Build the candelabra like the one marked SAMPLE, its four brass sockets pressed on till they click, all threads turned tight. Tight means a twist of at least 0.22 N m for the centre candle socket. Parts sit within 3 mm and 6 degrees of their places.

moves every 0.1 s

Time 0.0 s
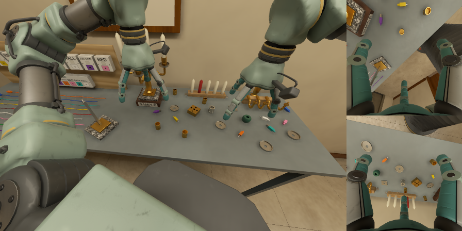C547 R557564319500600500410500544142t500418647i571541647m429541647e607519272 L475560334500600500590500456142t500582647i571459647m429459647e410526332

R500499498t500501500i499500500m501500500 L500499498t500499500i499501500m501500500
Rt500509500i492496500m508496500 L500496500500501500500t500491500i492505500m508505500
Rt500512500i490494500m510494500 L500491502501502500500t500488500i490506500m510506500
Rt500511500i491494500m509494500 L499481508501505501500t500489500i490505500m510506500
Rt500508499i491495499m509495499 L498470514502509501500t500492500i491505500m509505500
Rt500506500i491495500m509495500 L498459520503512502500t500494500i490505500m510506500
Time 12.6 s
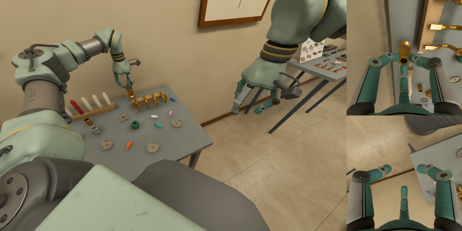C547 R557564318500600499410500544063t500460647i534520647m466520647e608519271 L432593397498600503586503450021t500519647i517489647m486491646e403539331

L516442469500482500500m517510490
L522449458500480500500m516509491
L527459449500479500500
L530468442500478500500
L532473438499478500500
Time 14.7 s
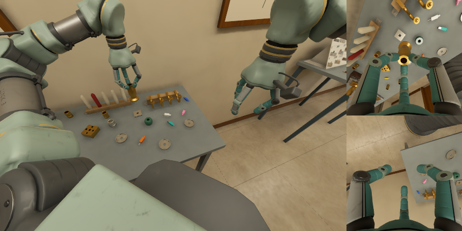C547 R557564318500600499410500544063t500460647i534520647m466520647e609519269 L452569359497600502600503500021t500519647i518490647m486492646e398532326

L500497498 B482512563
B480513570
B479514575
B477515578
B477515581
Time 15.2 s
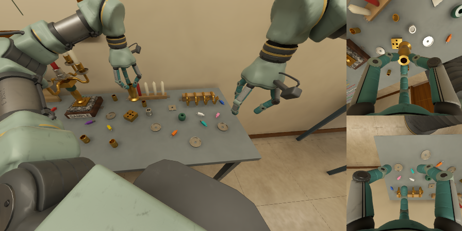C547 R557564318500600499410500544063t500460647i534520647m466520647e610519268 L452569359497600501600503500021t500519647i518490647m487492646e400532327

B476515583
B476515582
B477515580
Lt501485493m514509492 B478514576
B480513572
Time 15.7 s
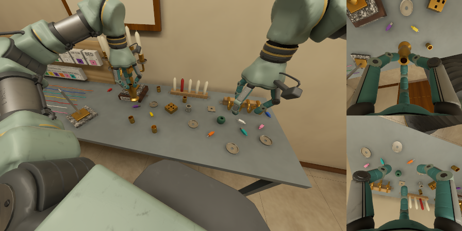C547 R557564318500600499410500544063t500460647i534520647m466520647e611519269 L452569359498600502600502500021t500519647i518490647m486492646e400532327

B482512565
B484511558
B486510549
B489508540
B492506530
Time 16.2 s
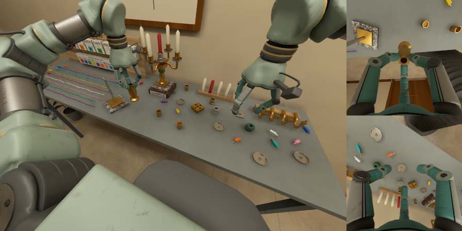C547 R558564319500600499410500544063t500460647i534520647m466520647e610519271 L453569360498600502600502500021t500519647i518490647m486492646e399531326

B494504520
hold
hold
hold
hold
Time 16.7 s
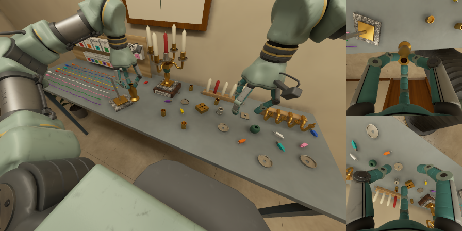C547 R557564319500600499410500544063t500460647i534520647m466520647e607519271 L452569360497600502600503500021t500519647i518490647m486492646e396531324

hold
Lt501484492m514508492
Lt501484492i481514488
Lt501484492
Lt501484493
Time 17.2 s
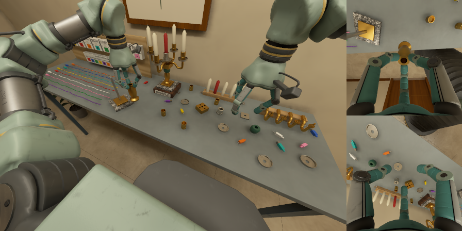C547 R557564319500600499410500544063t500460647i534520647m466520647e608519272 L452569360497600502600503500021t500519647i518490647m486492646e396532324

Lt501484493m513508493
Lt501484493
Lt501484492
Lt501484492
Lt501484492
L498496500t501484492
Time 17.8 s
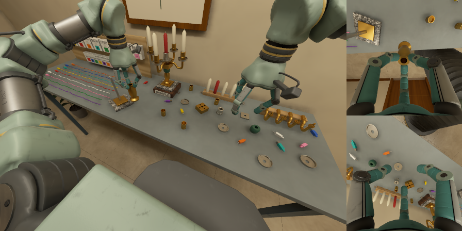C547 R557564319500600499410500544063t500460647i534520647m466520647e608519272 L452569360497600502600503500021t500518647i518490647m486492646e396532324

L493493502500498500500t501484492
L483488507500496500500t501484492
L471481514500493500500t501484493
L460475520501491500500t501484493
L452471524501489500500t501484492
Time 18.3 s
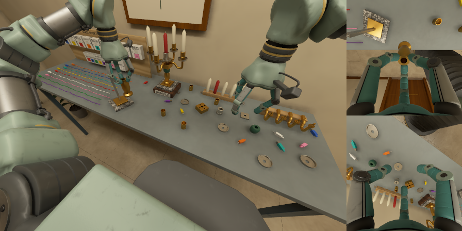C547 R557564319500600499410500544063t500460647i534520647m466520647e607519272 L443564365498600501600502508021t500519647i518490647m486492646e394530322

L447469526501488500500t501484492
L445468528500488500500t501484492e500478491
L447469529500488501500t501484492e505476494
L450470530500489501500t501484492m513508493e512474499
L458474528501490501500t501484492
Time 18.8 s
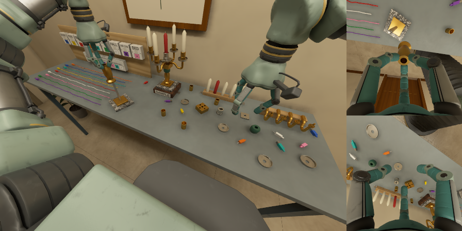C547 R557564319500600499410500544063t500460647i534520647m466520647e608519272 L422554377498600500597502524021t500518647i518490647m486492646e393522318

L469480523501492501500t501484492
L480486516501494501500t501484492
Lt501484492
Lt501484492
Lt501484492
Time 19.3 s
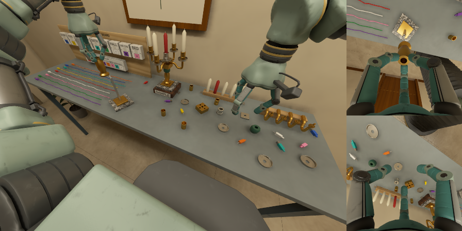C547 R557564318500600499410500544063t500460647i534520647m466520647e608519271 L415550383497600501595502530021t500518647i518490647m486492646e397518319

Lt501484492
Lt501484492m512507493
Lt501484492
L501498501t502484492
L502499504t502485492
L503502510t502485492
L504504515t502485492
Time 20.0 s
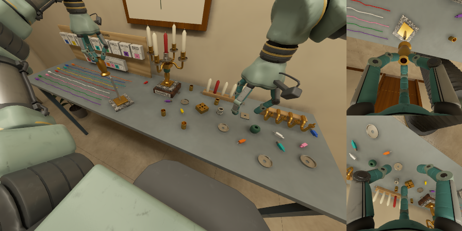C547 R557564319500600499410500544063t500460647i534520647m466520647e608519271 L415551385497600501595503530021t500518647i518490647m486492646e398518320

L504507516t502485493
L504508515t502485493
L502508509t502485493
L501508504t502484493
L501507500t502484493
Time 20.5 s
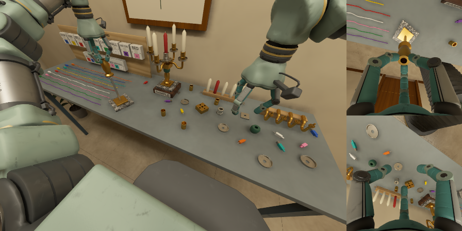C547 R557564318500600499410500544063t500460647i534520647m466520647e608519271 L416555390497600501595503530021t500519647i518490647m486492646e402519324

L501508498t502484493
L501507497t502484492
L501505498t502484492
L501502498t502484492
Lt502484493m512507494
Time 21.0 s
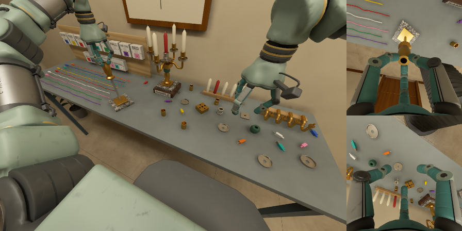C547 R557564318500600499410500544063t500460647i534520647m466520647e608519271 L416558390497600501595503530021t500518647i518490647m486492646e401522324

Lt502484493
Lt502484493
Lt502484492
Lt502484492
L500499498t502484492
L500502498t502485492
L500509498t502485492
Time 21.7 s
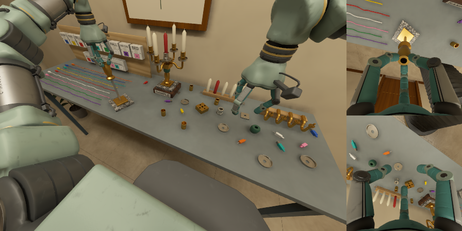C547 R557564318500600499410500544063t500460647i534520647m466520647e608519271 L416559390497600501595503530021t500518647i518490647m486492646e400522324

L501518498t502485492
L501527498t502485493
L501533498t502485493
L501537498t502485493
L501538497t502485493
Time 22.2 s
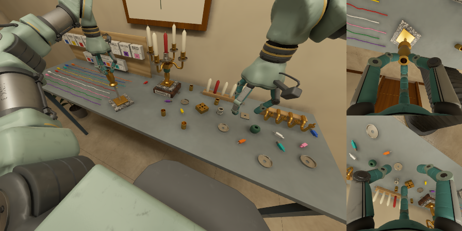C547 R557564318500600499410500544063t500460647i534520647m466520647e608519271 L416570390497600501595503530021t500518647i517490647m486492646e397529324

L501538497t502485493
L501538498t502485493
L500538498t502485493
L500538498t502485493
L501535498t502485493
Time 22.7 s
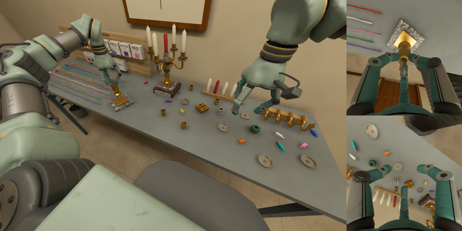C547 R557564318500600499410500544063t500460647i534520647m466520647e608519271 L416587390497600501595503530021t500518647i517490647m486492646e394538324

L501530498t502485493
L501522498t501485493i481515488
L500513498t501485493
L500506498t501485493
Lt501485493
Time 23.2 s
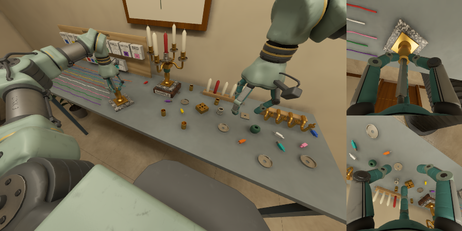C547 R557564318500600499410500544063t500460647i534520647m466520647e608519271 L416597390497600501595503530021t500518647i517490647m486492646e392542323

Lt501485493
Lt501485492
Lt501485492
Lt501485493
R501500499 L501500498t501487495i485512491m510505495
R506504500 Lt500495498i494505497m504502498
R512510503 L501499498t500501500i500499500m499500500
R525521507 L501498498t500502500i502499500m498499500
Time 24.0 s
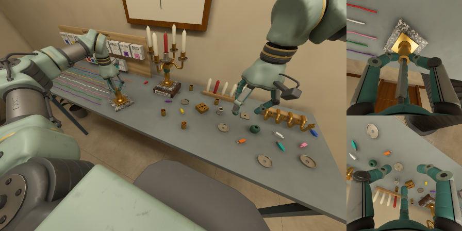C547 R558565319500600499410500544063t500460647i534520647m466520647e608520271 L416597390497600501595503530023t500520647i519489647m486491646e392542324

R536532512 L501496498t500503500i502499500m497498500
R546541515 L501487498t500504500i503498500m496498500
R551546517 L501475498t500510499i509495499m489494500
R553548517 L500459498i508496499
R554549518 L500445498i505497499
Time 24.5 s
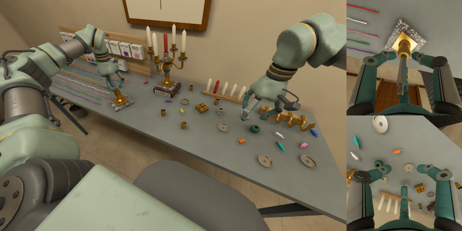C547 R575581325499600499410500544063t500460647i534520647m466520647e616530268 L416591390497600501595503530041t500529647i526485647m477487646e393540323

R554549518 L503436497t500502500i501499500
R554550518501500499500 L508434495t500503500i502498500m496497500
R553548517 L520445490500499500500t500511500i510494500m489494500
R551546516 L534459484500498500500t500520500i517490500m483490500
R542537513 L549476478500497500500t500520500i517490500m483490500
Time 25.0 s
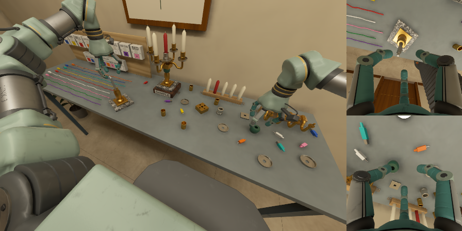C547 R596600333500600499410500544063t500460647i534520647m466520647e620542267 L421569388497600501595502531065t500541647i535480647m465480647e396529324

R531528510 L560487474500497500500m488493500
R518516506 L566495471499497500500
L568498470499497500500
R503502500501500500500 L569498469500496499500
L570499469500496499500
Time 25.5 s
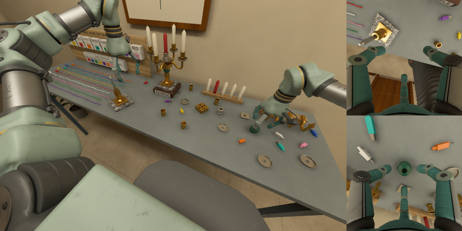C547 R604608336500600500410500544063t500460647i534520647m466520647e620546267 L446566378497600501594503535091t500554646i546473646m454473647e401527327

L570500470500496499500
L570502473500497499500
L569508479500497499500
L567515486499497499500
L566524493499496499500
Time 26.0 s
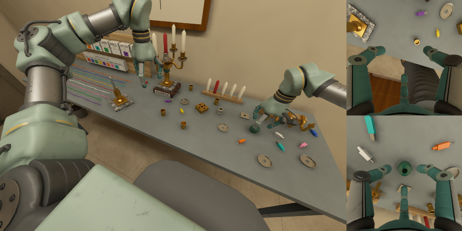C547 R604608336500600500410500544063t500460647i534520647m466520647e620546267 L473569369497600501592502539091t500554646i546473646m454473647e415528336

L565531499e552521525
L565535503500497498500e555525524
R500498498 L565537505500497498500e556527521
L564537506501496499500e559528518
L564537506501496499500e560526514
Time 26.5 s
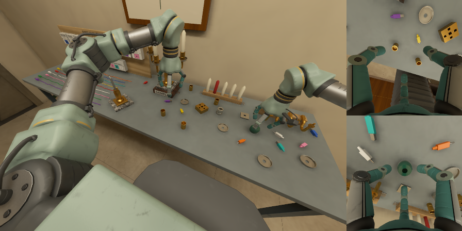C547 R604608336500600500410500544063t500460647i534520647m466520647e620546267 L499582370498600500590501544091t500554646i546473646m454473647e435536344

L564537506501496499500e561527510
L564537506500497499500
L564537506500497499500
L564536506500497499500
L562535506501497499500
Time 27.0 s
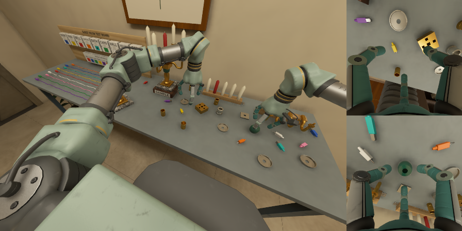C547 R604608336500600500410500544063t500460647i534520647m466520647e620546266 L524597373499600500588501548091t500554646i546473646m454473647e460546347

L558533505501497499500
L547528504501497499500
L535521503
L520511502
L509505500
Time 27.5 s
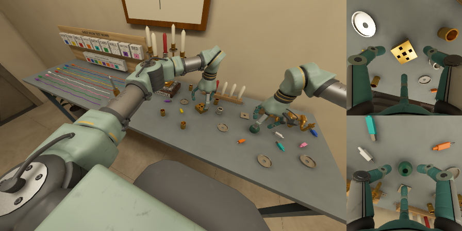C547 R603608336500600500410500544063t500460647i534520647m466520647e620546266 L542608375499600500586501551091t500554646i546473646m454473647e479552343

hold
hold
hold
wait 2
R498499500
L497499499
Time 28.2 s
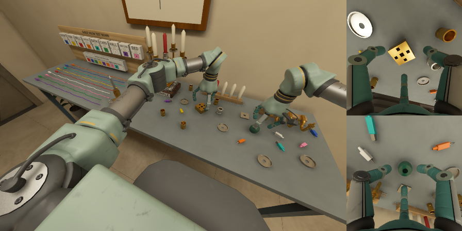C547 R603608336500600500410500544063t500460647i534520647m466520647e620546267 L543609376500600500586500551091t500554646i546473646m454473647e480552343

R497498500
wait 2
L499498499
R499499499
L499499499
R499503499 L499505499
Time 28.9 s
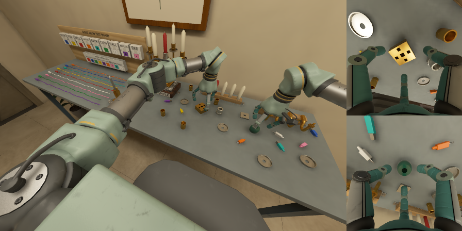C547 R603608336500600500410500544063t500460647i534520647m466520647e620546267 L543609376500600500586500551091t500554646i546473646m454473647e480552343

R499508500 L498513500
R498516500 L498522500
R498522500 L498527500500499500500
R498524500 L499525500
R499522500 L499517499
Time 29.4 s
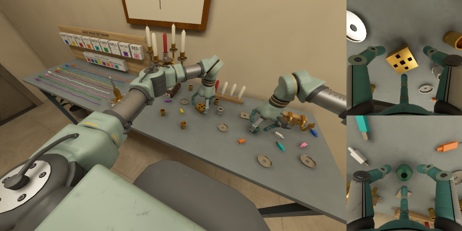C547 R603615336500600500410500544063t500460647i534520647m466520647e619550267 L543618376500600500586500552091t500554646i546473646m454473647e480557343

R499516499 L499509499
R499510499
hold
hold
hold
R499499499
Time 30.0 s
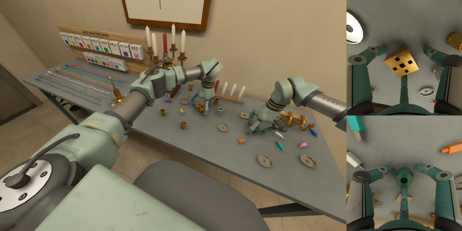C547 R603619337500600500410500544063t500460647i534520647m466520647e619553268 L543620376500600500586500552091t500554646i546473646m454473647e480559343

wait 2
Rt500505500i496497500m504498500 Lt500495500i496503500m504503500
hold
Rt500505500i495497500m504497500 Lt500495500i496503500m504503500
Rt500505500i495498500m504497500 Lt500495500i496503500m505502500
Rt500505500i495498500m504497500 Lt500495500i496502500m505502500
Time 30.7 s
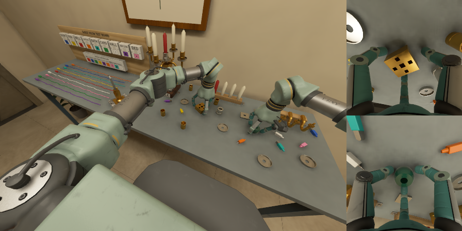C547 R603619337500600500410500544052t500466647i530517647m470517647e619553268 L543620376500600500586500552081t500548646i542476646m458476647e480559343

Rt500505500i495498500m504498500 Lt500495500i495502500m505502500
Rt500505500i496497500m504498500 Lt500495500i496502500m504503500
Rt500505500i496497500m504498500 Lt500495500i496502500m504503500
Rt500502500i496497500m504498500 Lt500495500i496503500m504503500
Rt500499500i500499500m504498500 Lt500495500i496503500m504502500
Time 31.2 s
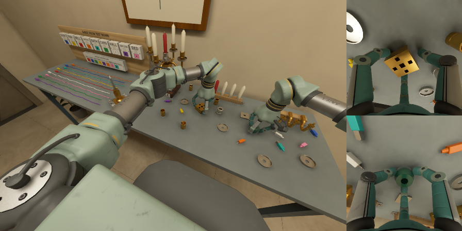C547 R603619337500600500410500544041t500472647i525515647m475514647e619553268 L543619376500600500586500552067t500541646i536479646m464480647e480559343

Rt500503499i497498499m502499499 Lt500495500i496503500m505502500
Rt500509497i491495496m508495497 Lt500495500i496502500m500499500
Rt500512496i486493494m511494495 Lt500495500i500499500m500499500
Lt500495500i500499500
Ri488492495 Lt500495500
